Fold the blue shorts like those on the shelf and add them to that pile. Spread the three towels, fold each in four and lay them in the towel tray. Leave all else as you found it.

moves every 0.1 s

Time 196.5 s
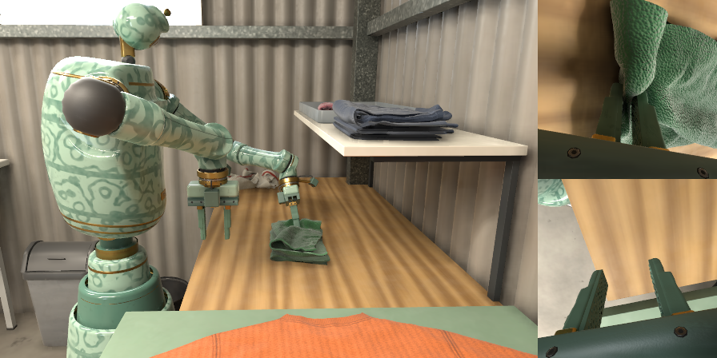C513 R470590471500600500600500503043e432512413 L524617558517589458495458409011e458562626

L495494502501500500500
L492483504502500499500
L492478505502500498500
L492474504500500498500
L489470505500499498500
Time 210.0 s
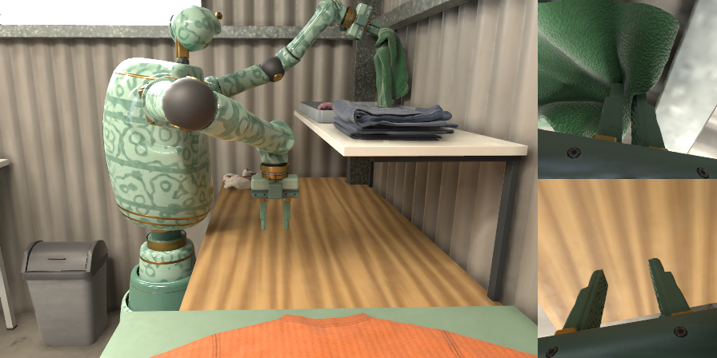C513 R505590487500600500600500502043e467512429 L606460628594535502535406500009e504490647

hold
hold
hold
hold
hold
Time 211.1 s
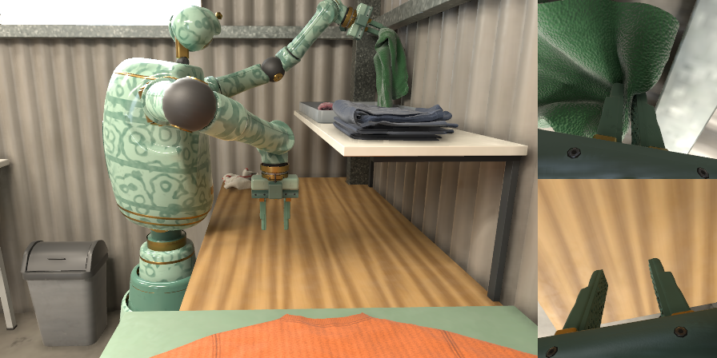C513 R505590487500600500600500502043e467512429 L606460628594535502535406500009e504490647

L510504506
L509504506
L503506503
L498509501500500501500
L497511501500500502500
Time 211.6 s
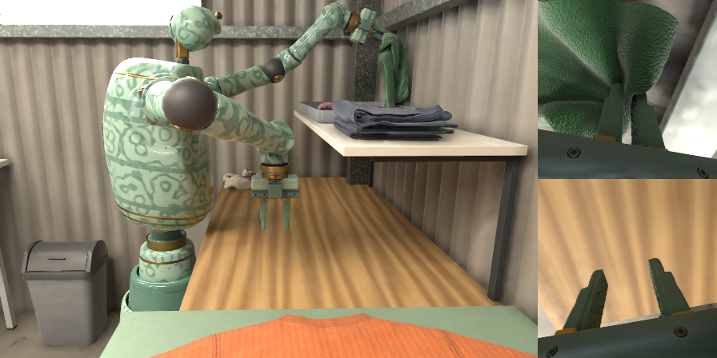C513 R505590487500600500600500502043e467512429 L610465631593535502535406500009e505492646

L496512500499500502500
L493512500499500502500
L489512500500500503500
L488512500500500503500
L488512500500500503500
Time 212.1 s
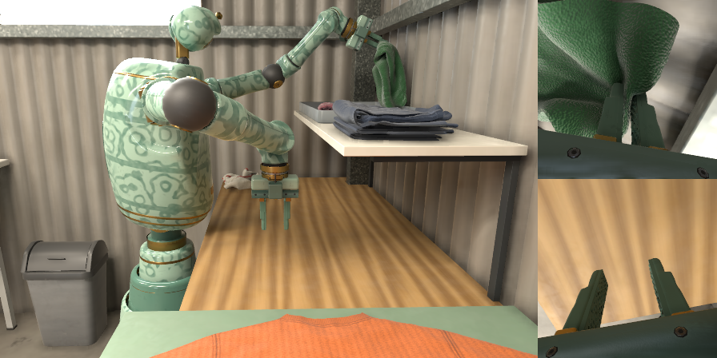C513 R505590487500600500600500502043e467512429 L606471631592540502540408501009e505497651

L488512500500500504500
L488512499500500504500
L488512500500500504500
L488513500500500504500
L487513500500500504500
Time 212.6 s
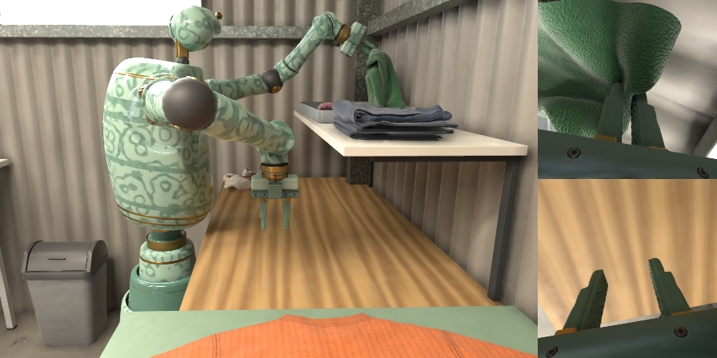C513 R505590487500600500600500502043e467512429 L599479631589546502546411501009e503502656

L485514500500500505500
L484514500500500505500
L485515500500500505500
L485515500500500506500
L485515500500500506500
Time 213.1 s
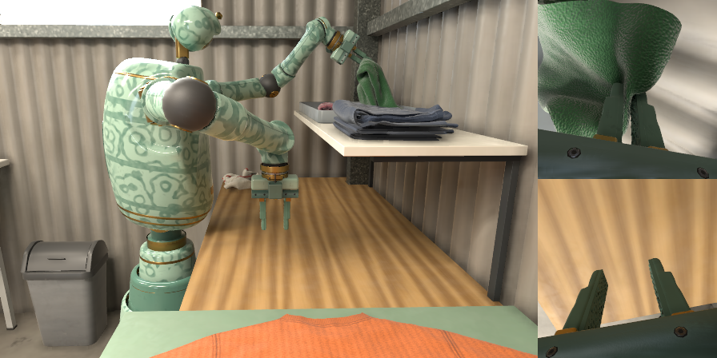C513 R505590487500600500600500502043e467512429 L591487630585553502553415501009e501506662

L485515500500500505500
L485515500500500505500
L485514500500500506500
L484514500500500506500
L484514499500500505500
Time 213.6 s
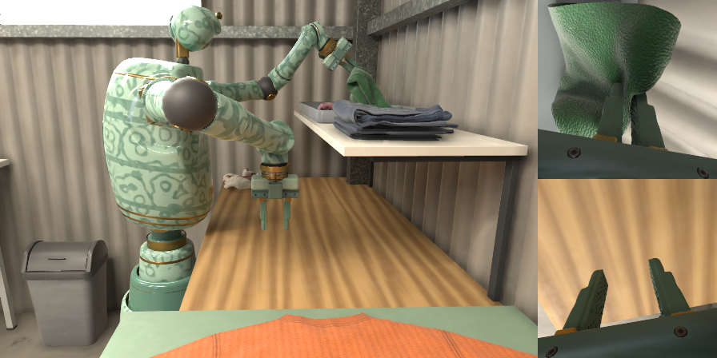C513 R505590487500600500600500502043e467512429 L583495630580561502561420501009e498508667

L485515500500500505500
L485515500500501506500
L484514500500500506500
L484513500500500506500
L484513500500500506500
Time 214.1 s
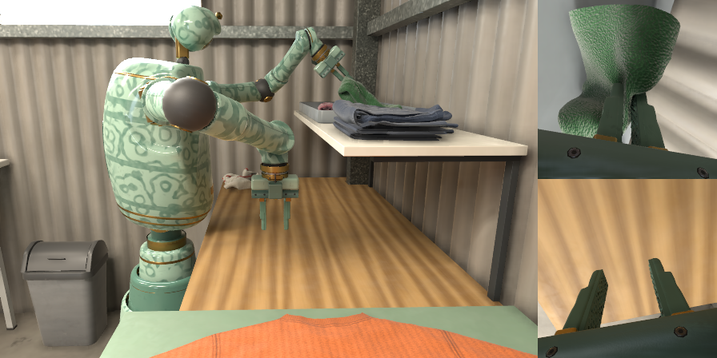C513 R505590487500600500600500502043e467512429 L576502630574567502567426501009e495510671

L484514500500500506500
L484514500500500505500
L484513500500500505500
L484513500499500506500
L484514500500500506500
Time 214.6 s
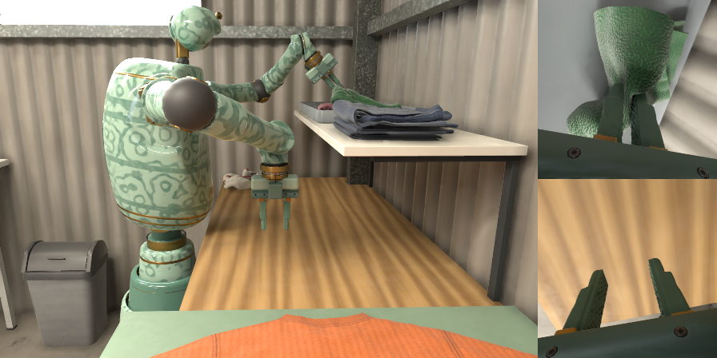C513 R505590487500600500600500502043e467512429 L567510630568573502573432502009e491511675

L484514500500500506500
L487512500500500506500
L489510500500500505500
L490510500500500504500
L490510500500500504500
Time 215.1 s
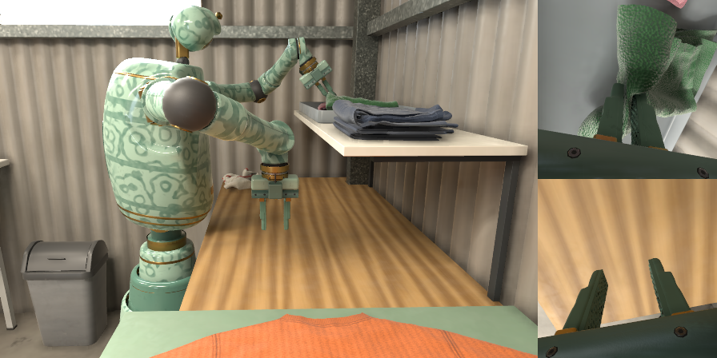C513 R505590487500600500600500502043e467512429 L560517630561579502579439502009e488511678

L491510500500500505500
L491509500500500504500
L494505500500500503500
hold
hold
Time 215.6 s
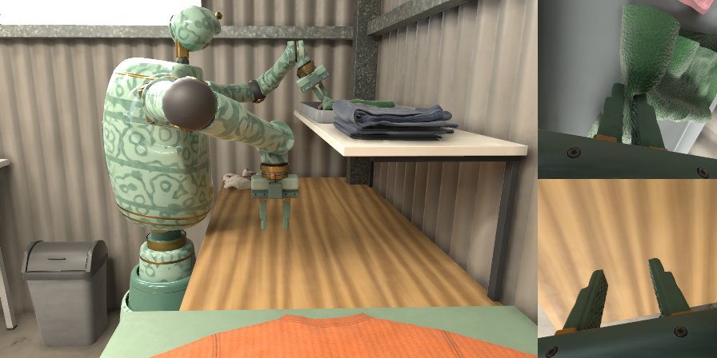C513 R505590487500600500600500502043e467512429 L556521630556583502583444502009e487511679

hold
L499500500
hold
L498501500500500502500
L496504500500500505500
L494507500500500507500
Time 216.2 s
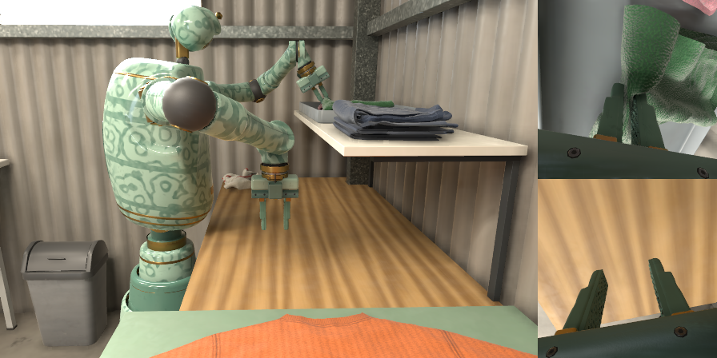C513 R505590487500600500600500502043e467512429 L555523630552585502585448502009e487511679

L493508500500500507500
L493506500500500506500
L496503500
hold
hold
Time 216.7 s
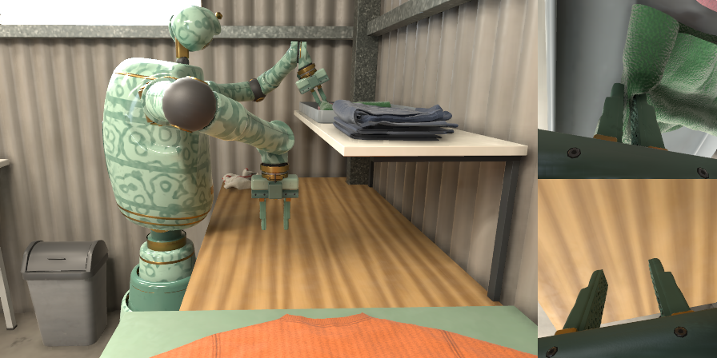C513 R505590487500600500600500502043e467512429 L553525630547588502588453502009e487510679

hold
L499500500500500501510
L498500500500500501519
L498500500
L498500500499500501513
L498500500499500502500
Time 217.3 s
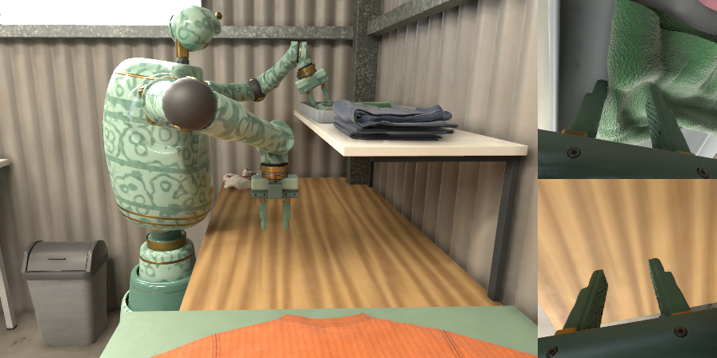C513 R505590487500600500600500502043e467512429 L553525630546589501589454502041e487510679

L499499500500500502513
L499499500
L498498500
L496496500
L496494500
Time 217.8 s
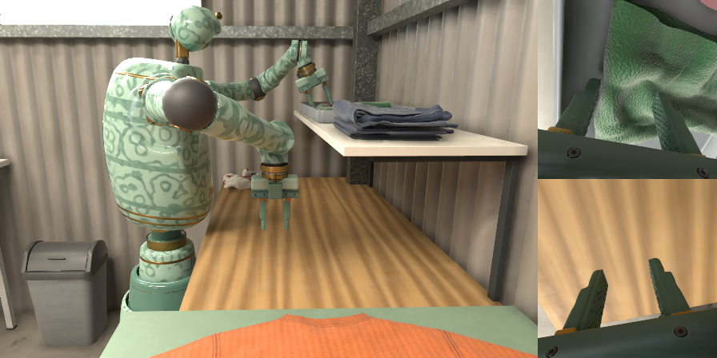C513 R505590487500600500600500502043e467512429 L552525630544590501590456502054e487509679

L496493500
L496492500500500500503
L495483501
L494474502500500499500
L493470502500500498500
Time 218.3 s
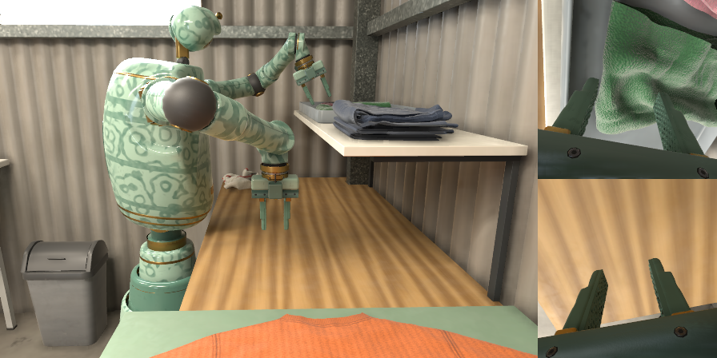C513 R505590487500600500600500502043e467512429 L550518630544590501590456502057e486504679

L493470503501501497500
L489476506504506497500
L485483509507512498500
L483486511508515498500
L482486511508515498500
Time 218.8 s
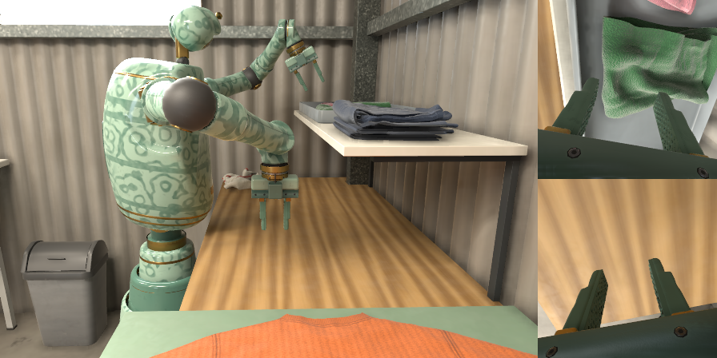C513 R505590487500600500600500502043e467512429 L543505634549587501586452484057e482498682

L482486510509514498500
L483486510509515498500
L483486511508515498500e485493508
L484487510508513499500e484493509
L490492506505508499500e490493504
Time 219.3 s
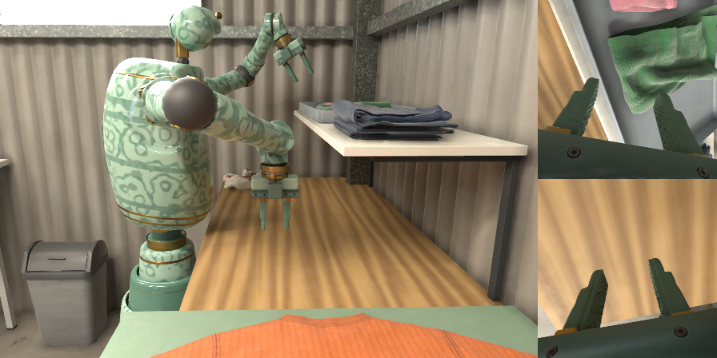C513 R505590487500600500600500502043e467512429 L534497639553585501576454454057e474495687

L496497501e496498502
hold
L500500500
hold
hold
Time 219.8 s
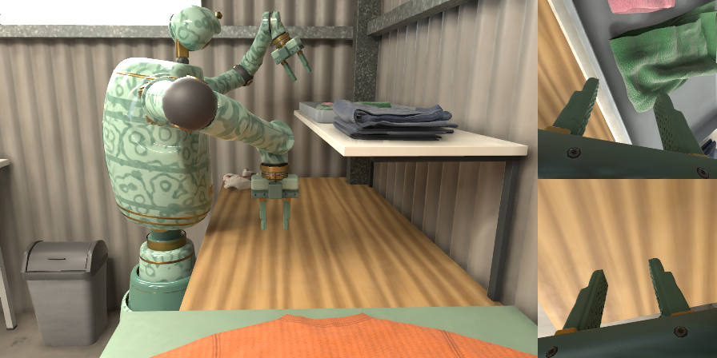C513 R505590487500600500600500502043e467512429 L533496640553585501575454452057e473495687

L507503500504505499494
L514507500508511498488
L516509500509512497500
L515509501508512497495
L515509501508512497500
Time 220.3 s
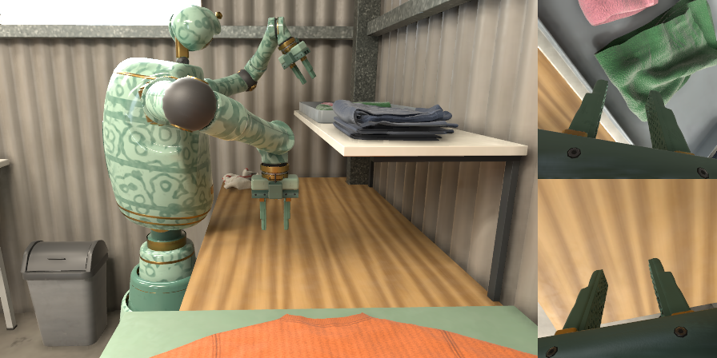C513 R505590487500600500600500502043e467512429 L539500640556583502563459434040e477500686

L515509500509512497495
L516509500509512497500
L516509500509512496494
L515509500509513496500
L515508500509512497495
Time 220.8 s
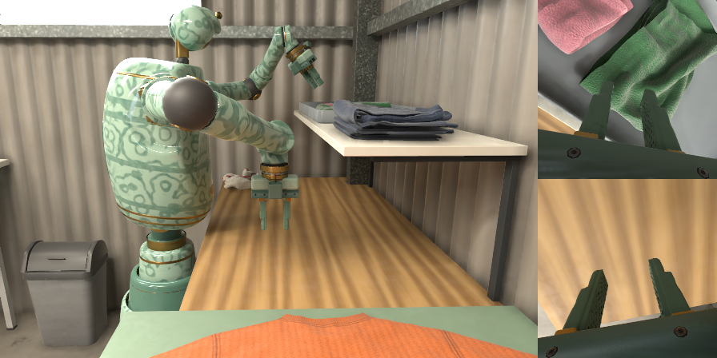C513 R505590487500600500600500502043e467512429 L548506640561579502543469415029e482509684

L515508500509512497500
L516509499509512497497
L518511500509512496500
L519512500510511496496
L520513500510511496500
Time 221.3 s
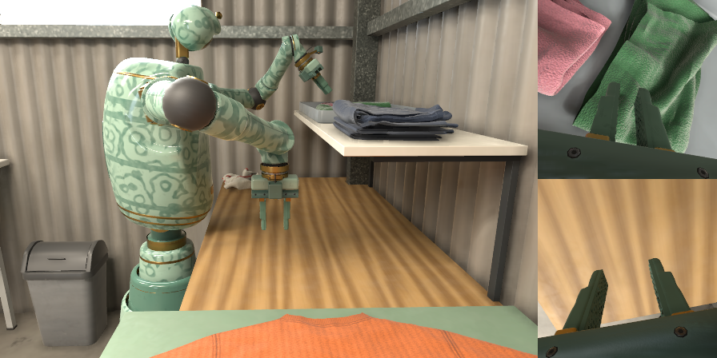C513 R505590487500600500600500502043e467512429 L559512640566575502519486403017e486519680

L520513499510511496497e509524488
L520513499510511496500
L519512499510510496500
L511507500506506497500
L502502500502502499500
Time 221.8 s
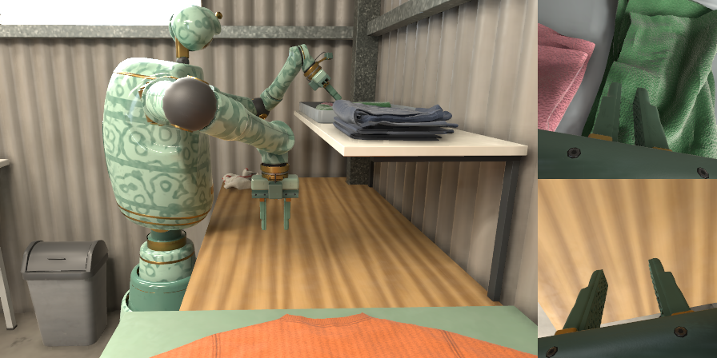C513 R505590487500600500600500502043e467512429 L568518640570571502502500400014e490529675

hold
L499499500
L502500500500500499503
L515501499500500497500
L527501498500500496503
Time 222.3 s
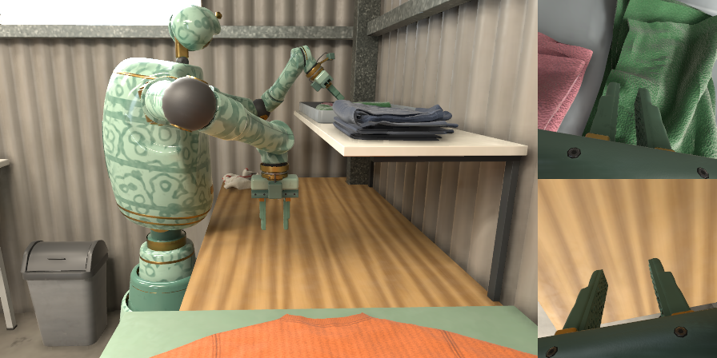C513 R505590487500600500600500502043e467512429 L571519640572570502502500400017e491530673

L533502498500500495500
L534502498500500494500
L533501498500500494500
L531501498500500494500
L522504499
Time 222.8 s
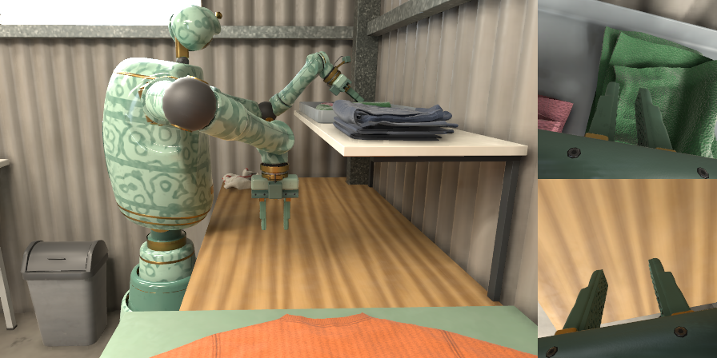C513 R505590487500600500600500502043e467512429 L589520639577563502502500400018e497532664

L511506500
L505507501
L504507500
L505508500500500499500
L506508500
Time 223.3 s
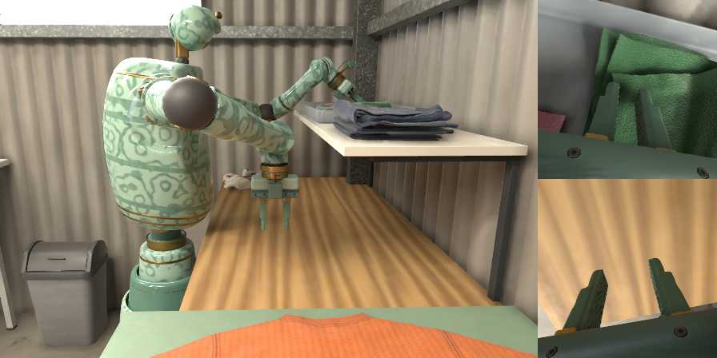C513 R505590487500600500600500502043e467512429 L594525639579562502502500400018e498534663

L506505501
L507501501
L508500501
L509500502
L508500503
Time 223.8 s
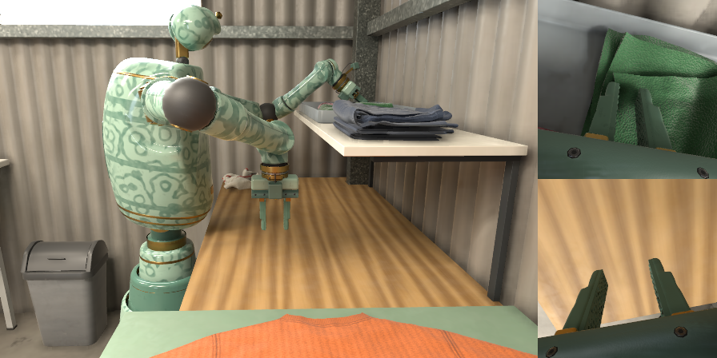C513 R505590487500600500600500502043e467512429 L598526640579562502502500400018e499534661

L508500502
L508500502
L508500501
L505500501
hold
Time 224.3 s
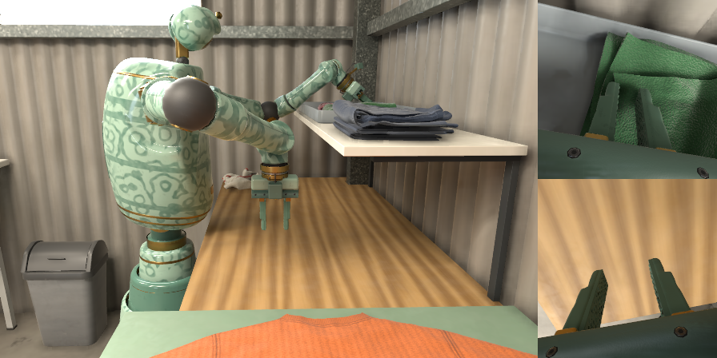C513 R505590487500600500600500502043e467512429 L601526641579562502502500400018e501532659

hold
hold
L497500500
L494500499
L492500499
L491500499
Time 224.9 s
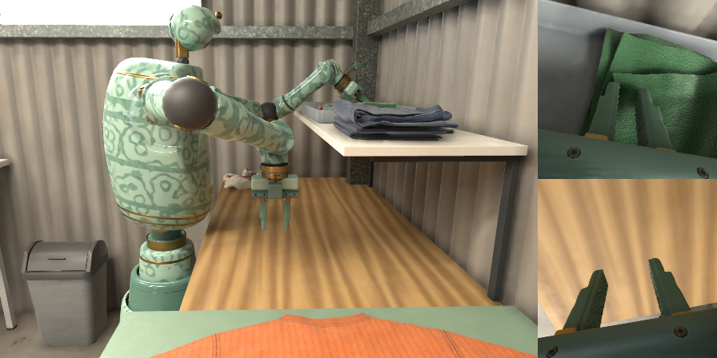C513 R505590487500600500600500502043e467512429 L599526640579561502502501400018e500533660

L492500498
L492500498
L492500498
L492498499500500500504
L493489500
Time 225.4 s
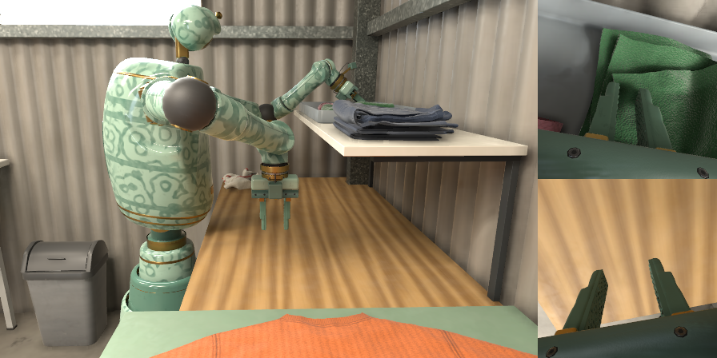C513 R505590487500600500600500502043e467512429 L595526639579561502502500400018e498534662

L494480500500500500506
L494475500e506488497
L495475501e506489496
L497485501
hold
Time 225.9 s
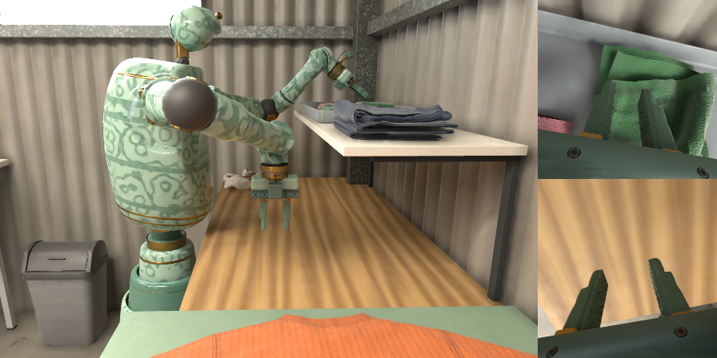C513 R505590487500600500600500502043e467512429 L593515640579561502502500400024e500529662

hold
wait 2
L480494503498498503503
L460489507497497505506
L452486508497497505500
L452487508497497506503
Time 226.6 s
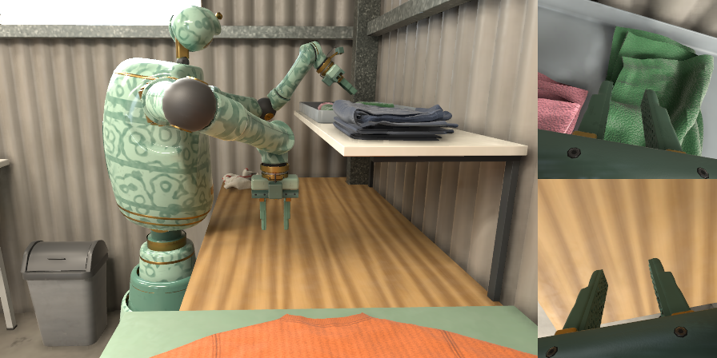C513 R505590487500600500600500502043e467512429 L579511642576565502506497400030e496528668

L452488508497497507500
L452488508497497507504
L452488507496497506500
L452488507496497506503
L452488508497497507500
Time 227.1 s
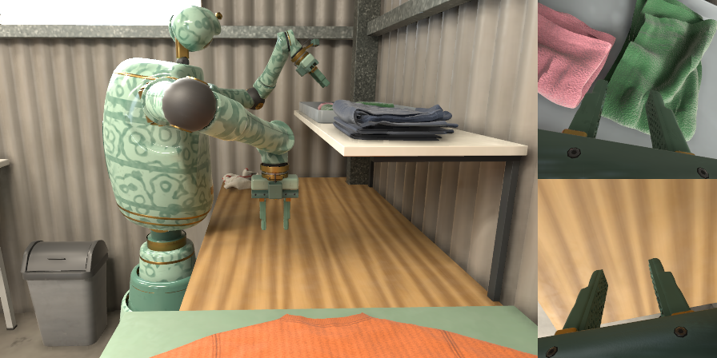C513 R505590487500600500600500502043e467512429 L556505645570572502511492401040e483517683

L456489507497497507500
L472493505497498505500
L490498502
hold
hold
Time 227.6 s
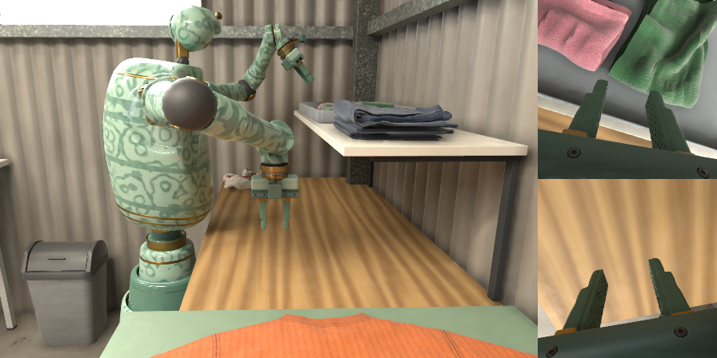C513 R505590487500600500600500502043e467512429 L542502647564577501516489402040e475510688

hold
B494503504
B484509511
B473514519
B464518525
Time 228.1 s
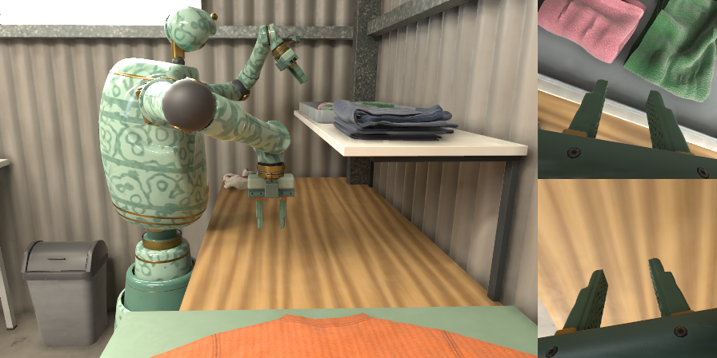C513 R501590492500600500600500506043e464512433 L533502654564577503519489402040e465510693

B458521528
B456523530
B457522529
B461519526
B469515521
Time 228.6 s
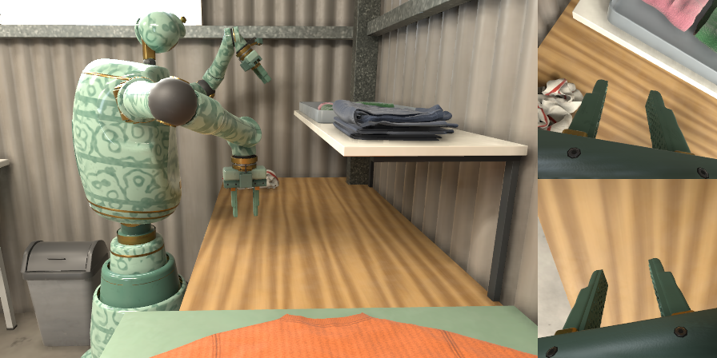C513 R484590513501600500599499516043e454512450 L497501677563577510529488405040e427510708

B479511515
B490505507
hold
hold
hold
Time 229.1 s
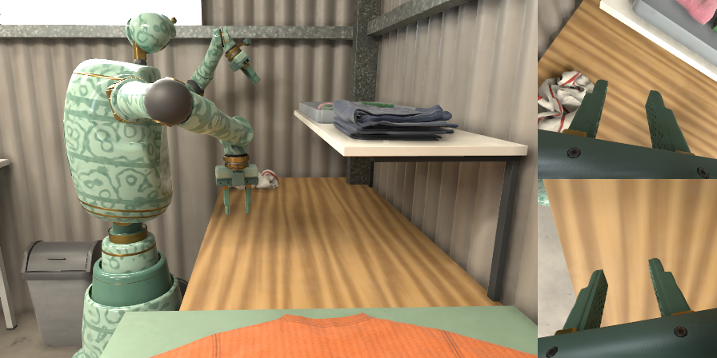C513 R480590517500600500598500519043e452512453 L489502681563577512532489406040e417510711

hold
hold
hold
hold
hold
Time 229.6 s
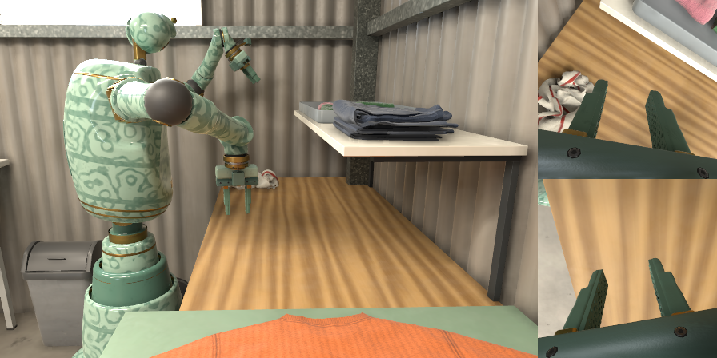C513 R480590517500600500598500519043e452512453 L489501681563577512532489406040e417510711

hold
L498518505501503504500
L497537511501505509500
L496544514501505511500
L496543514501506511503
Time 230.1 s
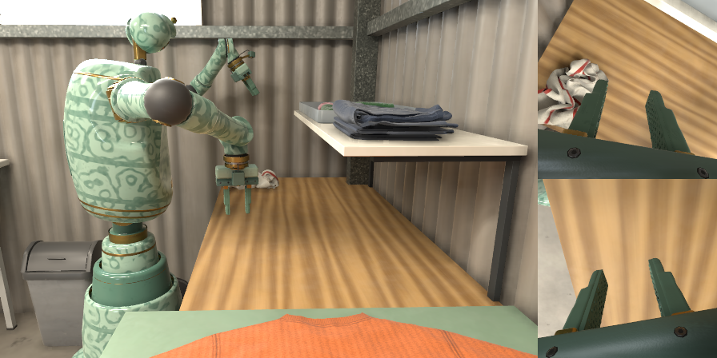C513 R480590517500600500598500519043e451512453 L488517686553584509526494404040e413516712

L496542512501506510500
L496542513501506510500
L496542513502506510500
L496542513502506510500e493518500
L497541511
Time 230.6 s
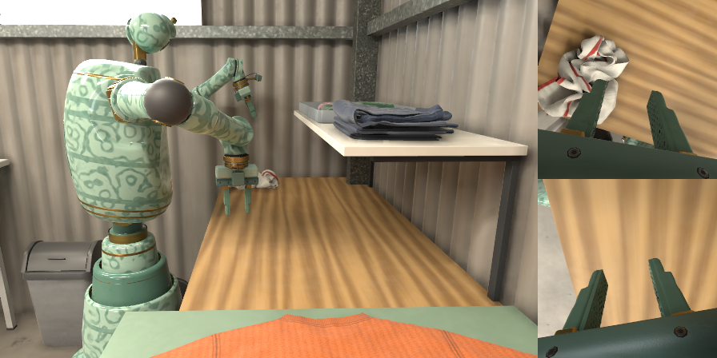C513 R480590517500600500598500519043e451512453 L486538693539592506516500401043e407526713

L499539509500502501500
L499538508500502498500
L499538508500502498500
L500538508501502498500
L500538508501501498500
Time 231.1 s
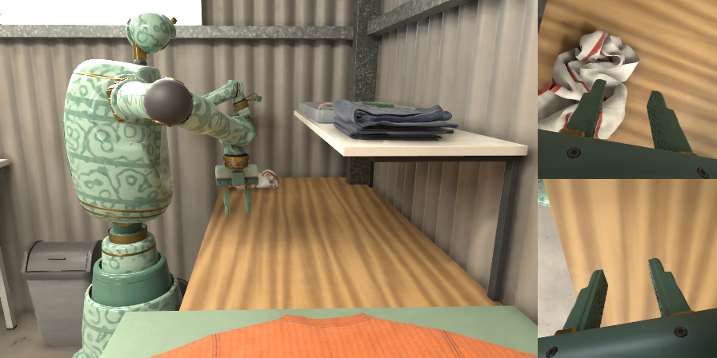C513 R480590517500600500598500519043e451512453 L486563698540591505512500401043e398535713

L500538508500501498500e485516497
L500536507500502498500
L499522504
L499506501
hold
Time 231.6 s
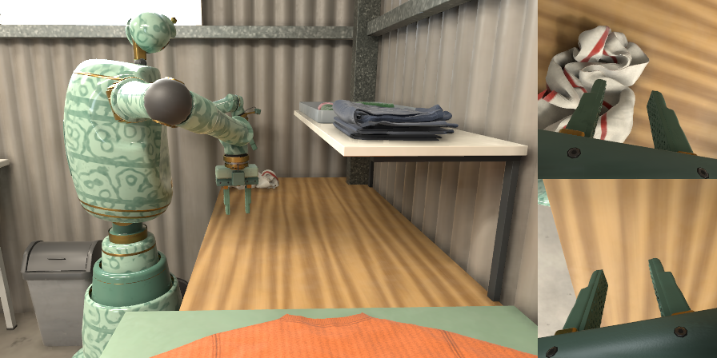C513 R480590517500600500598500519043e452512453 L485575701542591504510500401043e393540712

hold
L495511495500496502500
L490522491500493505497
L489526489501493506500
L489526488501493505500
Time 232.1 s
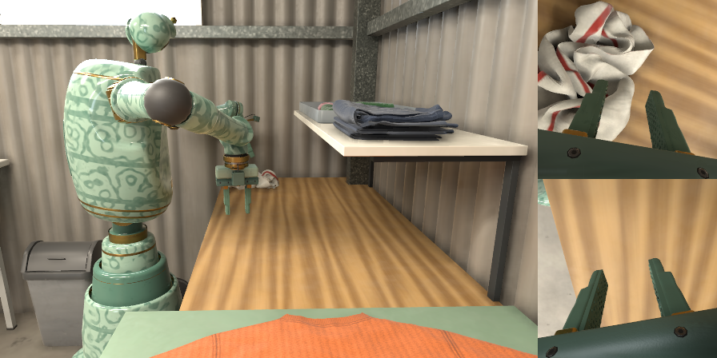C513 R480590517500600500598500519043e452512453 L482584697535593509519502402040e393543711

L488526488500493505500
L488526489500493505500
L489525491500496504500
L491524493
L491525494500500500497e491511495
